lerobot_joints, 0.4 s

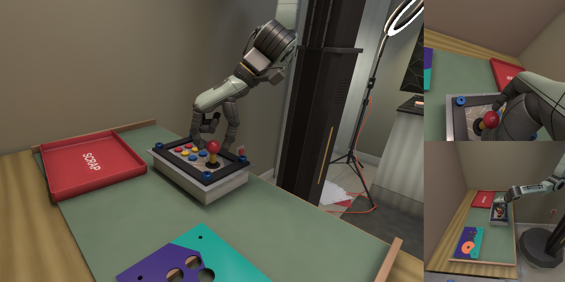R joints -56 10 90 -35 -87 69, 458 361 925, 0 0 -100, 96 -26 0, 24, tips 20 26 149, 20 86 150, 8 53 89, -13 48 80. Torso joints 813. Base. Camera 608 860 1166, -26 -87 -41, -96 27 3
{"j1.pos": -55.9, "j2.pos": 10.2, "j3.pos": 89.6, "j4.pos": -34.9, "j5.pos": -86.5, "j6.pos": 69.4, "grip.pos": 21, "thumb_x.pos": 19.8, "thumb_y.pos": 26.2, "thumb_z.pos": 148.7, "index_x.pos": 19.5, "index_y.pos": 86.1, "index_z.pos": 150.3, "middle_x.pos": 8.0, "middle_y.pos": 52.6, "middle_z.pos": 89.1, "ring_x.pos": -13.3, "ring_y.pos": 48.1, "ring_z.pos": 79.7, "t1.pos": 812.9, "forward.pos": 0.0, "left.pos": 0.0, "turn_left.pos": 0.0}

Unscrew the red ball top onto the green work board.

{"j1.pos": -57.3, "j2.pos": 21.7, "j3.pos": 73.0, "j4.pos": -36.0, "j5.pos": -105.1, "j6.pos": 102.6, "grip.pos": 21, "thumb_x.pos": 19.9, "thumb_y.pos": 25.8, "thumb_z.pos": 148.6, "index_x.pos": 19.4, "index_y.pos": 86.1, "index_z.pos": 150.3, "middle_x.pos": 8.0, "middle_y.pos": 52.8, "middle_z.pos": 89.4, "ring_x.pos": -13.3, "ring_y.pos": 48.5, "ring_z.pos": 79.4, "t1.pos": 812.9, "forward.pos": 0.0, "left.pos": 0.0, "turn_left.pos": 0.0}
